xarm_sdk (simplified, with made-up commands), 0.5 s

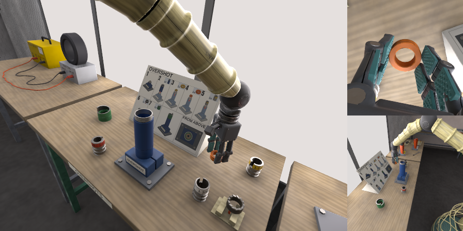R 703 -790 82, 0 0 -100, 87 49 0, 45. Camera 209 -712 520, 83 16 -53, 23 -97 7
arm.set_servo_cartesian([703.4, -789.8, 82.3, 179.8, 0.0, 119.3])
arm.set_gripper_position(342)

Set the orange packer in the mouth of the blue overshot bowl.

arm.set_servo_cartesian([686.7, -719.4, 184.9, 180.1, -0.1, 119.3])
arm.set_gripper_position(252)
